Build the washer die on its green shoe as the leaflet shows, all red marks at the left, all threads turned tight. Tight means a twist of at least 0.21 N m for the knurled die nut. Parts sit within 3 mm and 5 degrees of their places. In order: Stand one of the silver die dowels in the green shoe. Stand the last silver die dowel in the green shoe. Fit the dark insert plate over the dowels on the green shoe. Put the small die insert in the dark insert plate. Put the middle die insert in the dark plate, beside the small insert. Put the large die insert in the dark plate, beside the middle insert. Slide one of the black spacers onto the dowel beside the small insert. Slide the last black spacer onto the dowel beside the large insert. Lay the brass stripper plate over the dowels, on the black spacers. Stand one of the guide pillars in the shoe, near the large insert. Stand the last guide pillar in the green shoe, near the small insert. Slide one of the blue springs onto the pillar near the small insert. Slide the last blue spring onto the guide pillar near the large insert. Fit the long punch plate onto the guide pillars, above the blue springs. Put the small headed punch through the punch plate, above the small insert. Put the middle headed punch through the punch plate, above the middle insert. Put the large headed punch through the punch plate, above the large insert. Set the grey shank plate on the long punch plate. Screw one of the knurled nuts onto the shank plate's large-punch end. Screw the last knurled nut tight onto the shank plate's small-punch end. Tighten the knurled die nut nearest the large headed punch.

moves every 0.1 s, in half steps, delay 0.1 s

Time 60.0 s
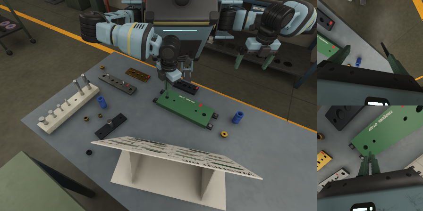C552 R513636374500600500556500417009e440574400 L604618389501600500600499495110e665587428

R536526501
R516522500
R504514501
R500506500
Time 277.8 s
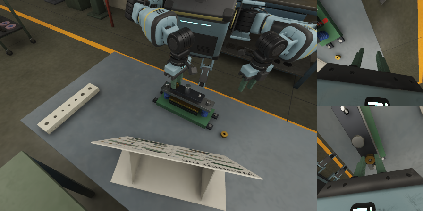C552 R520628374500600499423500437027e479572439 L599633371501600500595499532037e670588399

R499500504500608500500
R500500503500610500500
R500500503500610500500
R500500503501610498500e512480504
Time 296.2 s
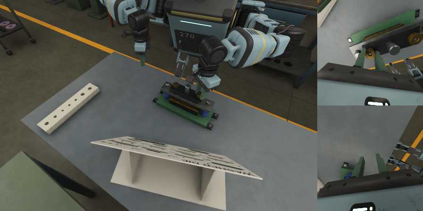C552 R481631420500600499507501600034e434568481 L546629358501600500469500595026e618582383

L500498500500604500500
L500498500500604500500e504502501
L500498500500604500500
L500498500500604500500
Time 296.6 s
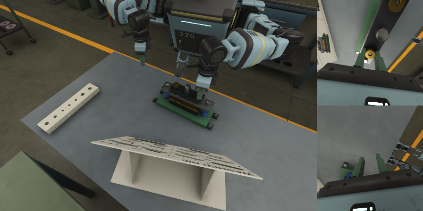C552 R481631420500600499507501600034e434568481 L546629358501600500546500589026e618584382

L502498501500604500500
L502498501500604500500
L502498501500604500500
L502498501500604500500e498502499
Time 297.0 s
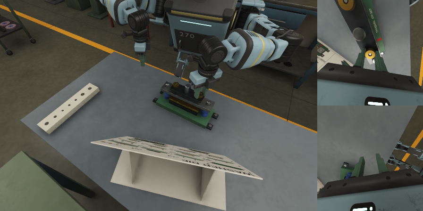C552 R480632420500600499507501600034e434568481 L546630358501600500596499529026e618585382

L502498501500604500500
L502498501500604500500
L503498500500604500500
L503498500500598500500
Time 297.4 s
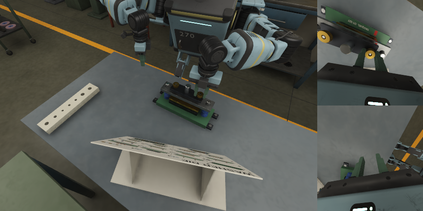C552 R480631420500600499507501600034e434567481 L546630358501600499588499452026e618587382

L503498500500558500500
L503498500500520500500
hold
hold
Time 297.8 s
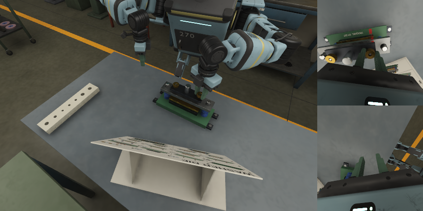C552 R480631420500600499507501600034e434567481 L546630358501600500557499418026e618588382

L503498500500500500510
L503498500500500500507
hold
hold
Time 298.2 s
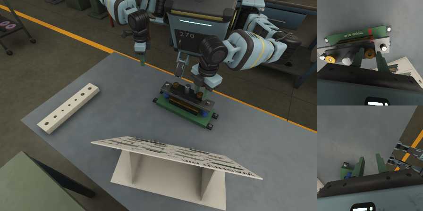C552 R481631420500600499507501600034e434567481 L546629358501600499556499417033e618588382

L497500500500496500500
L499500502500484500500
L500500500500466500500e500490500
L500500500500434500500
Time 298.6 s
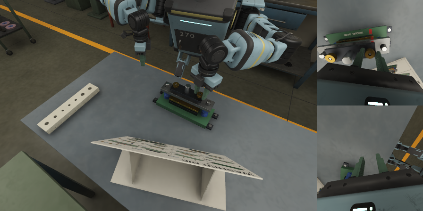C552 R480631420500600499507501600034e434567481 L546629358501600500561499421033e618588382

L500500500500404500500
L500500500502394501500
L500500500502392501500
L500500500500390500500
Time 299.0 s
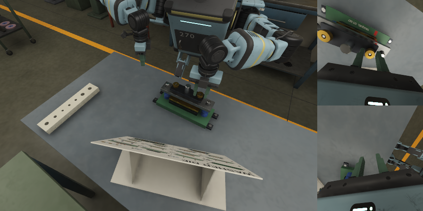C552 R480631420500600499507501600034e434568481 L546629358501600500596499472033e618586382

L500500500500392500500e499490502
L500500500500392500500
L500500500500390500500
L500498500502390501500
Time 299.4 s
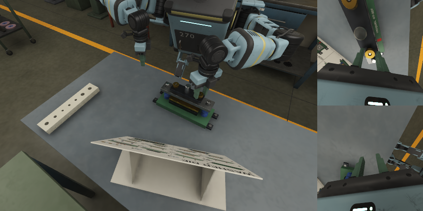C552 R480631420500600499507501600034e434568481 L546629358501600499585499552033e618585382

L500498500502392501500e499488502
L500500500500390500500
L500500500500392500500
L500500500500392500500
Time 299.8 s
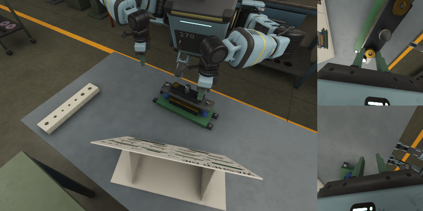C552 R481631420500600499507501600034e434568481 L546629358501600500518500598033e618583383

L500500500500390500500
L500500500500390500500e499490502
L500500500500392500500
L500500500500392500500
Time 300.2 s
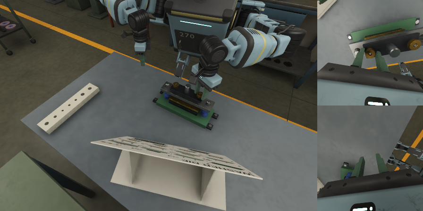C552 R481631420500600499507501600034e434568481 L546629358501600500448501585033e618581383

L499502502500392500500e497486503
L499500502500390500500
L500500500500392500500
L500500500502392501500
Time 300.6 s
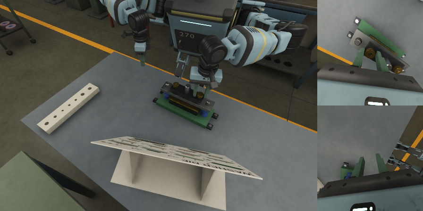C552 R481631420500600499507501600034e434568481 L546629358501600499400501509033e618579383

L500500500502392501500
L501498498500390500500e499484504
L500500500501390498500
L499500502500392500500
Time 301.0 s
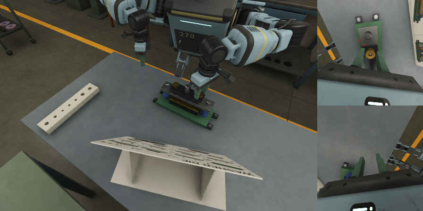C552 R481631420500600499507501600034e434568481 L546629358501600500426500432033e618576384

L500500500500398500500
L500500500500438500500
L500500500500478500500
hold
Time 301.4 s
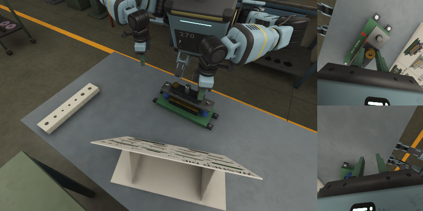C552 R481631420500600499507501600034e434568481 L546629358501600500486500401033e618574385

hold
L500500500500500500467
hold
hold
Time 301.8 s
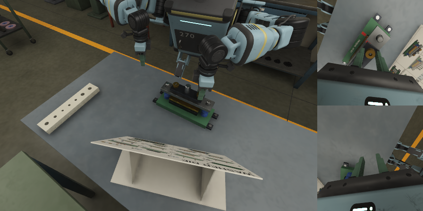C552 R481631420500600499507501600034e434568481 L546629358501600499487499401028e618574385

hold
L500500500500508500500
L500500500500546500500
L500500500500584500500e501506498
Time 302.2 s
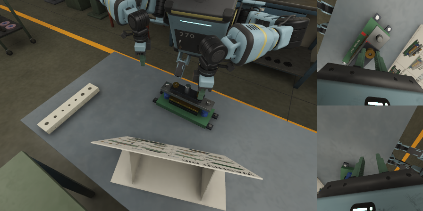C552 R481631420500600499507501600034e434568481 L546629358501600500485500401027e618574385

L500500500500600500500
L500500500500602500500
L500500500500602500500
L500500500500604500500
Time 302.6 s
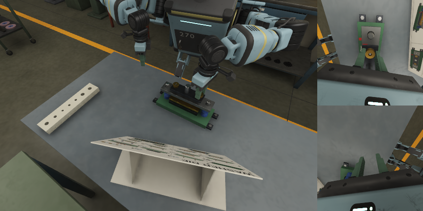C552 R481631420500600499507501600034e434568481 L546629358501600500425501434027e618577384

L500500500500604500500
L500500500500604500500e503504500
L500500500500604500500
L500500500500604500500
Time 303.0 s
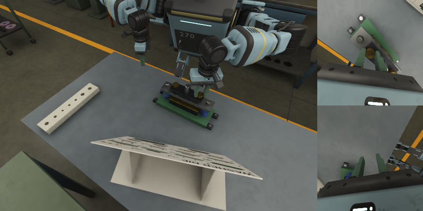C552 R481631420500600499507501600034e434568481 L546629358501600500400501498027e618579383

L500500500500604500500
L502500501500604500500
L500500500500604500500
L500500500500602500500
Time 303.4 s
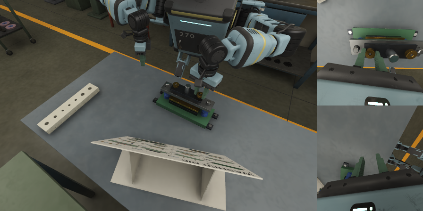C552 R480631420500600499507501600034e434568481 L546629358501600500436501577027e618581383

L500500500499602502500e503502500
L500500500499604502500
L502500501500606500500
L501500498500604500500
